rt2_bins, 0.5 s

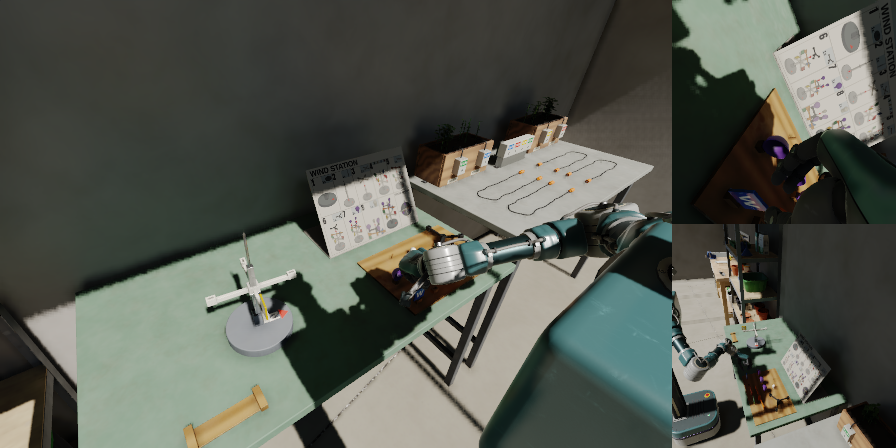R 454 -274 86, 0 -49 -87, 100 -1 0, 20, tips 15 30 124, 24 64 125, 6 64 125, -10 40 66, -22 39 59. Base. Camera 88 270 683, 67 -49 -56, -58 -81 2

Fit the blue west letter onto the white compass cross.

0 127 123 109 127 127 126 203 128 128 128 128 128 128 128 128 128 128 128 128 128 128 128 128 128 128
